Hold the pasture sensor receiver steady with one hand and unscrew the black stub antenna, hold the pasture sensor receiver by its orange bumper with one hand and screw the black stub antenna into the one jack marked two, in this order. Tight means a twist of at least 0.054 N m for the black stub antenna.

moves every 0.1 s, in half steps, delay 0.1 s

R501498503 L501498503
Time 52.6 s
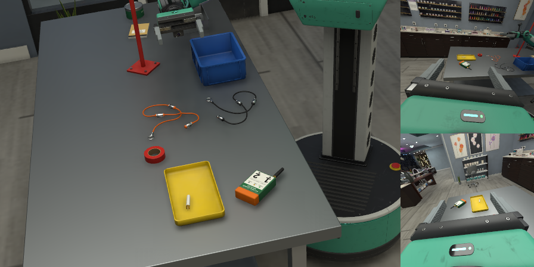C536 R460698650515507401401501485110e452728790 L612699568400507496497511599110e695749642

L487502501501498498500
L463510499502496495500
L435520498507490490500
L414526497509484484500
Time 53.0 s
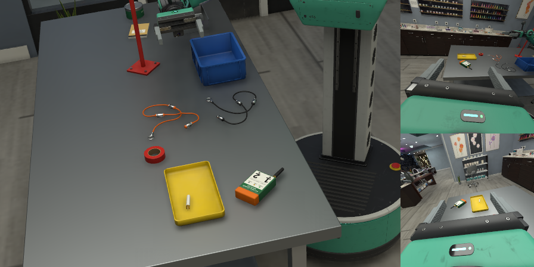C536 R460698650515507401401501485110e452728790 L604702568401511493494509599110e693748640

L403532496513482480500
L402532494514478478482e472486464
L407534494515476476500e462486461
L411532493515476476500e456484456
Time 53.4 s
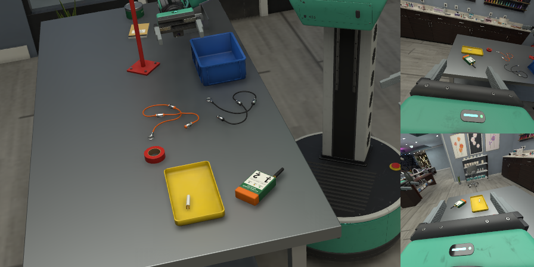C536 R460698650515507401401501485110e451728790 L582709566406528480479501598092e688745633

L417530494515476476500e448484455
L421532496515476476500e436486456
L421532496516476474500e425488456
L424532495516476474500e416488458
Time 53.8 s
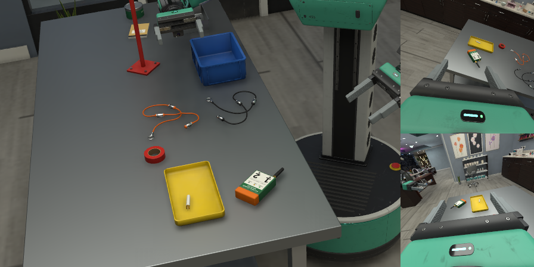C536 R460698650515507401401501485110e452728790 L564717565418548469462495592092e675742624

L425530495515478476500
L427530496515478476500
L427532496516476474500
L425534495514476473500
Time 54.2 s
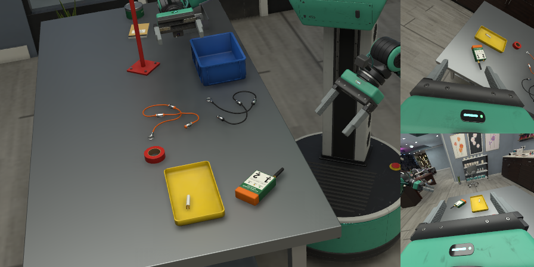C536 R460698650515507401401501485110e452728790 L548724564434566463446493584092e655738616

L421536496513478475500
L418538497515478476500
L417540496515478476500
L416542493514478478500
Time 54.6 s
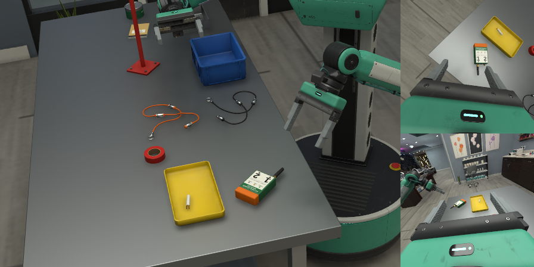C536 R460698650515507401401501485110e452728790 L529733562455581462431496573092e631732612

L416548493513480482500
L416552491509484484500e399452505
L427550487507490490500e415456508
L441546485
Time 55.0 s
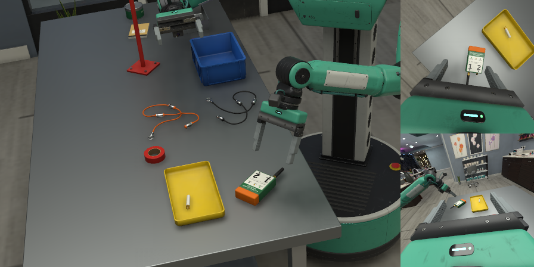C536 R460698650515507401401501485110e452728790 L511744560470588464423500563092e610723614

L457542488500500500500
L474534489e474482504
L489522491e490484498
L498508495e496492498
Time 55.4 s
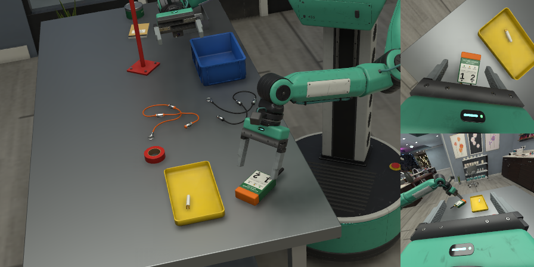C536 R460698650515507401401501485110e452728790 L504752557471588464423501563092e604719615

hold
hold
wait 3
L505496502
hold
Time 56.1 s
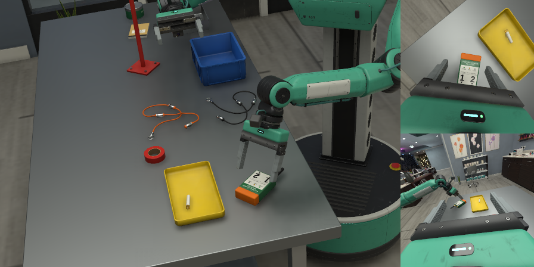C536 R460698650515507401401501485110e452729790 L503752557470588464423500564092e604719615

hold
L504498502
hold
L500500500
L492512499
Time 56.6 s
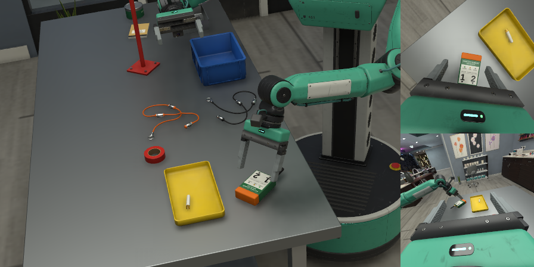C536 R460698650515507401401501485110e451728790 L504752557470588464423500563092e604719615

L483528495
L474546489
L472554485
L480546487
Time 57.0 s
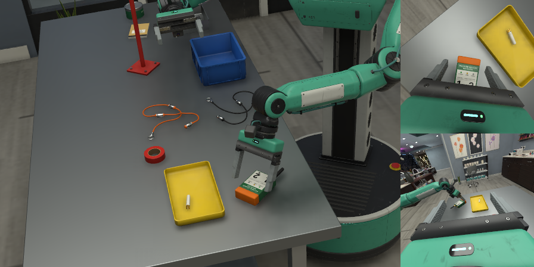C536 R460698650515507401401501485110e452729790 L498761554471589464423500563092e596718619

L488532488
L495520491
L498510495
L501504498
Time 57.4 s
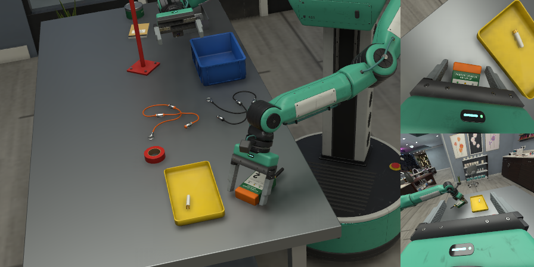C536 R460698650515507401401501485110e452728790 L496767552470588464423500564092e592717621

hold
hold
L504496502500500500460
L504496502500500500460
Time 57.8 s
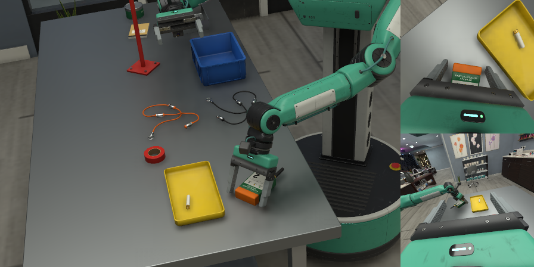C536 R460698650515507401401501485110e452728790 L496767552470588464423500564091e591717621

L503496503500500500460
L503498503500500500460
L504498502500500500490
R505498494 L504486502500500500490
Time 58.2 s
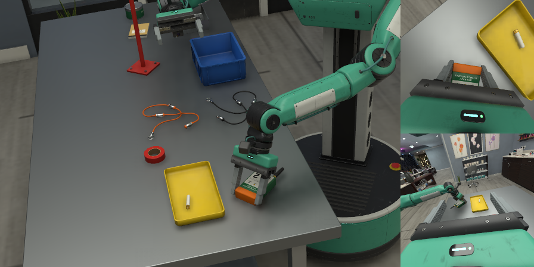C536 R460698650515507401401501485110e452728790 L496767552471588464423500564065e591717621

R508498482501496503500 L504466502499500502490
R513496466504492506500 L503450503503490503500
R518496455505490509460 L506448507508478506500
R517496453504488511460 L503452508512470508500
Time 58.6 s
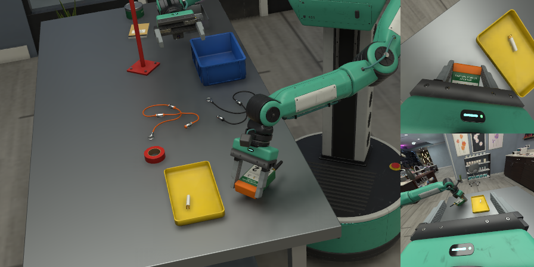C536 R462698642520510403402498480098e445721784 L496759552471589464418497557065e593715620

R518498455505488513460 L506458507514468508500
R516498459505488513460 L505464509514468508500e487474499
R516500459506486511460 L506468507514468508500e491468496
R517500462506486511477 L506468507512468508500e490470498
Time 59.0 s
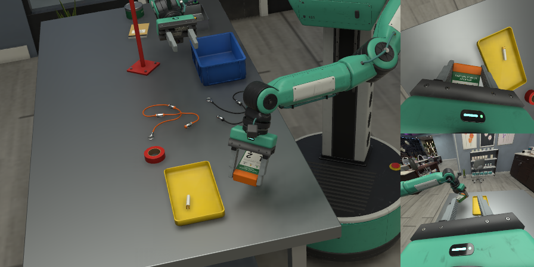C536 R465699633528516405405490470030e440718773 L496752554474590466407486535065e592710618

R516498463506486511500 L508470508512466508500
R518500464508486512500 L506470511514468508500
R518500464508486512500 L504472511514468508500
R515500465506486511500 L505474509512468508500
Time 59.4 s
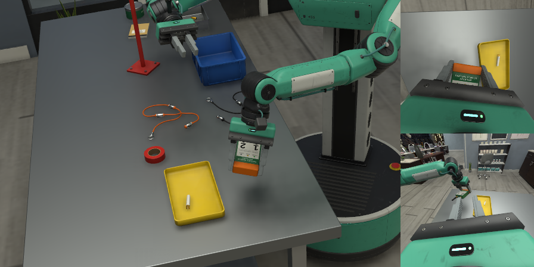C536 R468699624536523410410484459026e439722759 L497746555476592469403478509065e591707618

R515502467506486511500 L507474510512468508500
R517502466505488513500 L507472510514468508500
R517500466505488513500 L506472511514468508500
R517502466506486511500 L506472511512468508500
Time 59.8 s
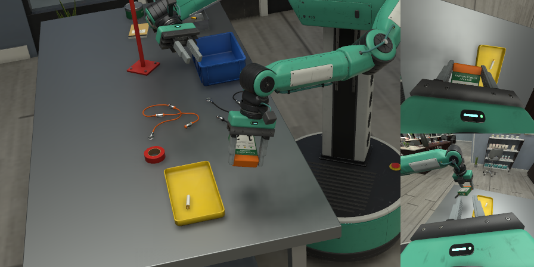C536 R471700616543531415416478450026e439724746 L497741557478594472405473483065e590704618

R518504464506486511500 L507472514512468508500
R519504462506486511500 L507472514514466508500
R519504462506486511500 L507470514514466508500
R522506461506488511500 L505468513512468508500
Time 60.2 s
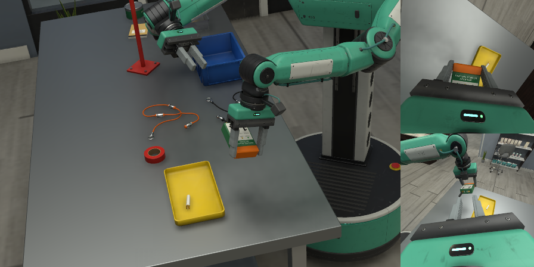C536 R474702608549538422425474440026e440724733 L498735559479595476415470457065e589702618

R522510460506488511500 L506466516511468509500
R523512462506488511500 L506466516511470509500
R524510467505492509500 L507470514510476507500e499484497
R520508474502494505500 L507472514509480504500e499480497
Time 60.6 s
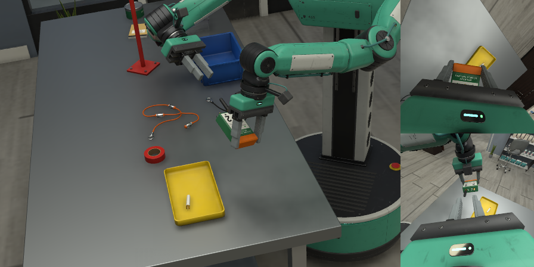C536 R479705599552545428432471433026e443723721 L499729562478595479428470437065e590701617

R514508482500496504500 L506476511507484503500e498484499
R510506491 L505484509
L505492504501498503500
hold
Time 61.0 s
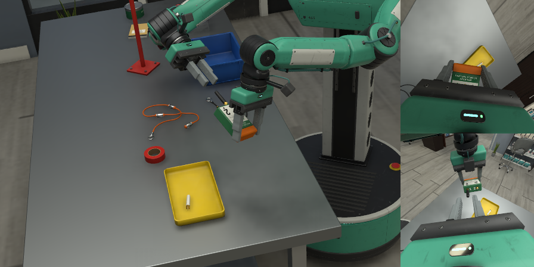C536 R480706596553547429434470431026e444723718 L499726563478596481434471431065e591700616

hold
hold
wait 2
R504494502 L504496502
hold
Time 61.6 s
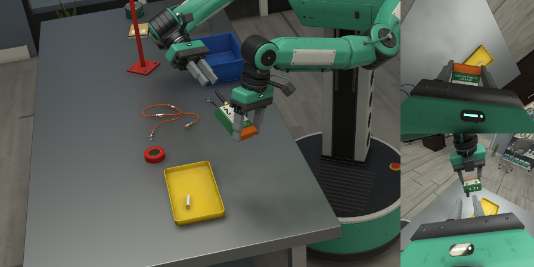C536 R480706596553547429434470431026e444723718 L499726563478596480434470431065e591700616

hold
R504500500
R513512486500498500500
R522524470500498500494
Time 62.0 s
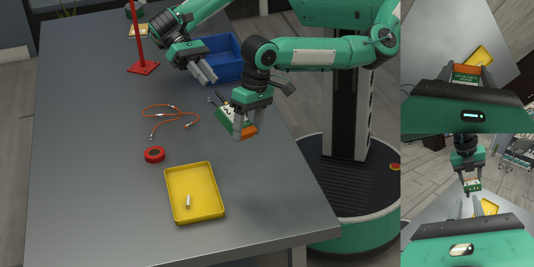C536 R481707595553546429434470431026e444723717 L499726563478595480434470431065e591700616

R530528461500498500500
R530526461
R525518469
R520512480
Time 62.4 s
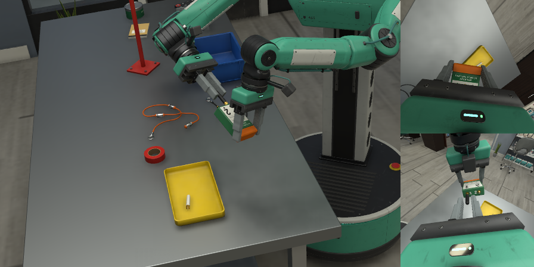C536 R487713587554547430435471430020e448726710 L499726563478596481434470431065e591700616

hold
R504500500
hold
R504498502500500500480
hold
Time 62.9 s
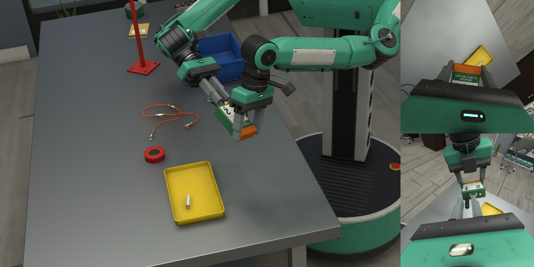C536 R488714586554546430435470430020e449726709 L499726563478596480434470431065e591700616

hold
hold
R502496501489490515500
R502496501469472541500
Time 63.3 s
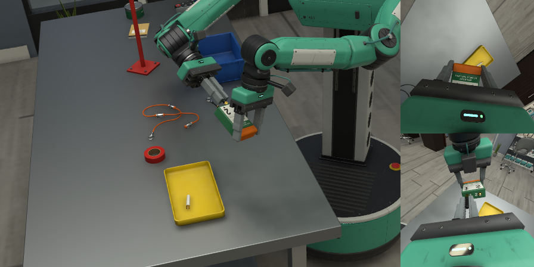C536 R488714586554546430436469430008e449726709 L499726563478595480434470431065e591700616

R504498502454460560500
R504498502449458565500
R504498502449458565500
R501496503451456566500
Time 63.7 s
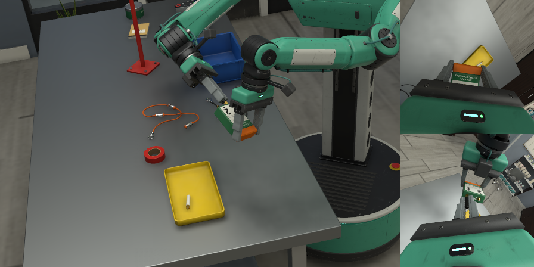C536 R488714586553546429479427436008e449726709 L499726563478595480434470431065e591700616

R501496503451456566500
R501496503449458565500
R503498503449458565500
R501496503451456566500
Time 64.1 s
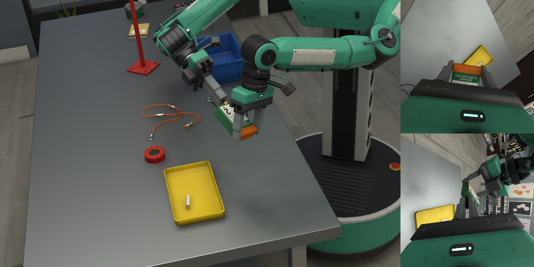C536 R487714586553546429536412470008e448725710 L499726563478595480434470431065e591700616

R501496503451456566500
R500496504449458565500
R500498504460468550500
R500496504482484525500
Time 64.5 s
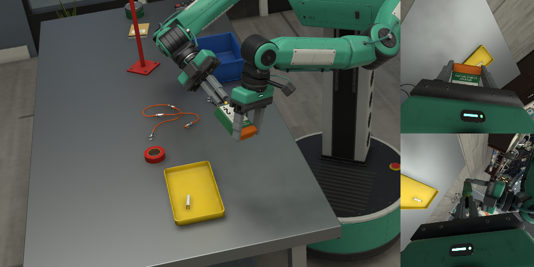C536 R487714586554546429576437517008e448725710 L499726563478595480434470431065e591700616

hold
R501496503499500502500
R501498503
hold
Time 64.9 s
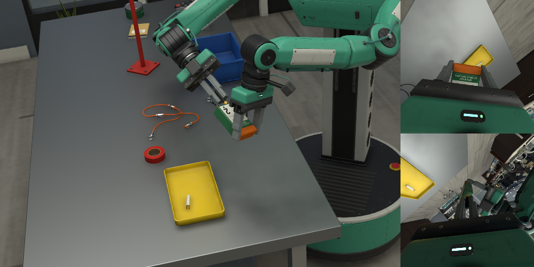C536 R487714586553546429579444523008e448725710 L499726563478595481434470431065e591700616

R500498504501500498510
R500496504503500499507
R501498503502502501500
hold
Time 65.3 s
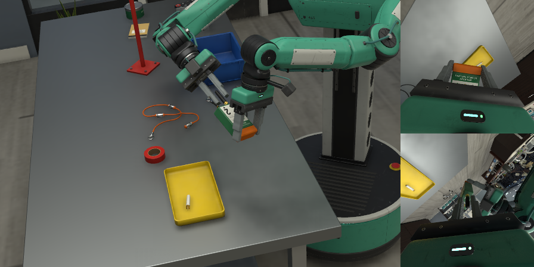C536 R487714586554546430579443523015e448725710 L499726563478596480434470431065e591700616

R504498502513512482500
R504496502537532451500
R504498502552546431500
R504498502557550425500
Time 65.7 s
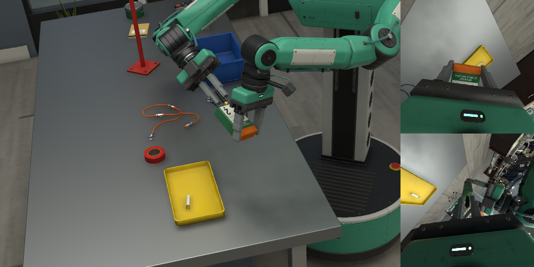C536 R487714586553546429565424499015e448725710 L499726563478596480434470431065e591700616

R504498502560550424500
R502496501561552422500e509506491
R502498501559552421500
R504498502558552423500
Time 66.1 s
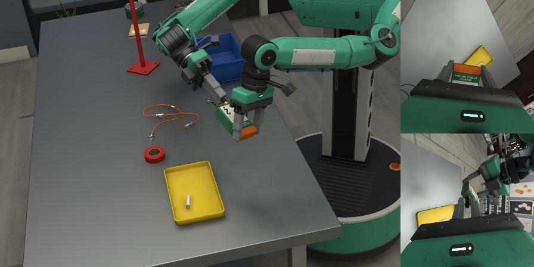C536 R487714586553547430504415447015e449726709 L499726563478596480434470431065e591700616

R504496502558552423500
R504496502558550423500
R504498502558550423500
R504498502560552424500
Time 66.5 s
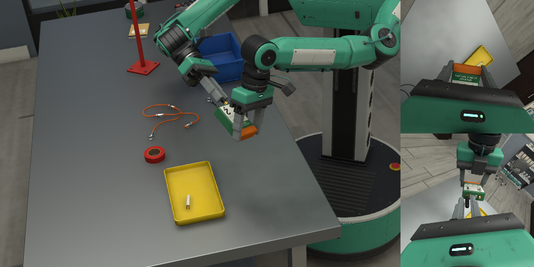C536 R487714586554546430441462429015e449726709 L499726563478596480434470431065e591700616

R504498502560552424500
R504496502558552423500
R504496502558552423500
R502496501558552423500
